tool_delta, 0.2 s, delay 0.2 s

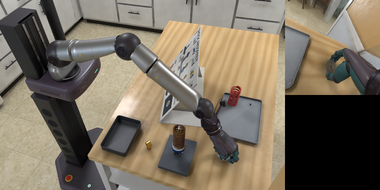R 259 903 528, 0 100 0, 73 0 -69, 42, tips 15 16 124, 24 73 125, 6 74 126, -10 43 56, -22 42 50. Base. Camera 930, -5 71 70, 100 7 0

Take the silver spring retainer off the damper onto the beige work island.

R500499512500500500486t501518497i499490498m500492498r500500500l500500500 B500500500
